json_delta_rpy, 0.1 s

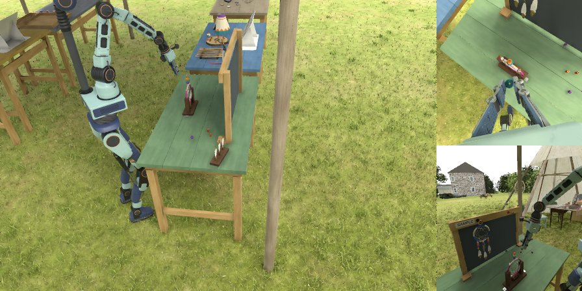R 510 10 323, 34 6 -94, 17 -99 0, 21. Base. Camera -334 -1994 1360, 39 68 -62, 85 -52 -5

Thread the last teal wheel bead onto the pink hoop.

{"arm": {"position": {"x": 10.9, "y": -0.2, "z": -1.4}, "grip": 0.11}}
